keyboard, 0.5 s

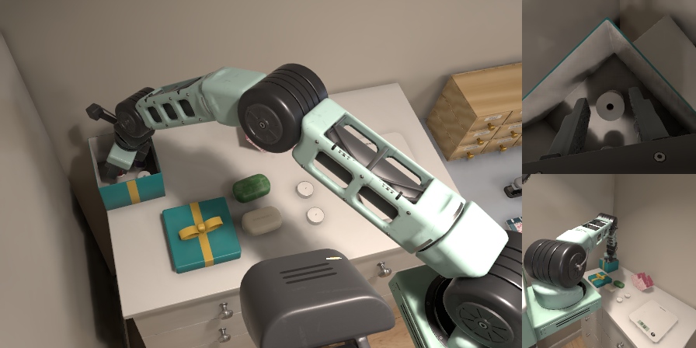R -248 973 631, -37 93 7, 19 0 98, 44. Camera 1016, 6 84 54, 100 -7 0

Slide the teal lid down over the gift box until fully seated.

> d3 r71 s2 q1
